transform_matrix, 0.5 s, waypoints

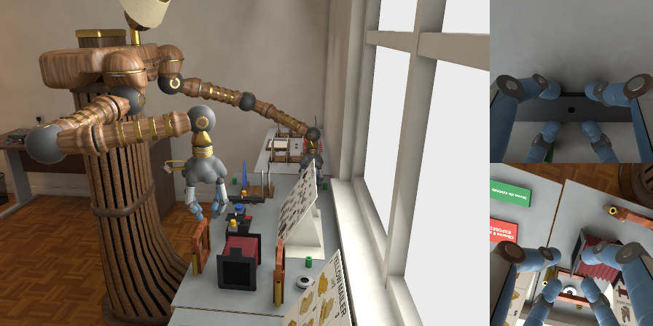R 458 -581 320, 0 0 -100, 46 89 0, 44, tips 0 -32 179, 32 0 179, 0 32 179, -32 0 179. L 800 375 17, 0 0 -100, -72 69 0, 54, tips 0 38 178, 35 3 177, -3 -36 178, -37 -2 178. Base. Camera 728 -1551 835, -14 93 -34, 99 14 -2
right matrix: -0.889 0.457 0.004 0.458 0.457 0.889 -0.002 -0.581 -0.005 0.000 -1.000 0.320; gripper: 0.044; thumb: 0.000 -0.032 0.179; index: 0.032 0.000 0.179; middle: 0.000 0.032 0.179; ring: -0.032 0.000 0.179
left matrix: -0.694 -0.720 -0.003 0.800 -0.720 0.694 0.001 0.375 0.001 0.003 -1.000 0.017; gripper: 0.054; thumb: 0.000 0.038 0.178; index: 0.035 0.003 0.177; middle: -0.003 -0.036 0.178; ring: -0.037 -0.002 0.178
base: 0.000 0.000 0.000

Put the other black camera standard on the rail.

right matrix: -0.889 0.457 0.004 0.458 0.457 0.889 -0.003 -0.581 -0.005 0.000 -1.000 0.320; index: 0.033 0.000 0.179; ring: -0.033 0.000 0.179
left matrix: -0.706 -0.708 0.003 0.799 -0.708 0.706 0.002 0.374 -0.004 -0.001 -1.000 0.031; gripper: 0.037; thumb: 0.000 0.022 0.171; index: 0.017 -0.004 0.169; middle: 0.003 -0.016 0.169; ring: -0.016 0.006 0.168
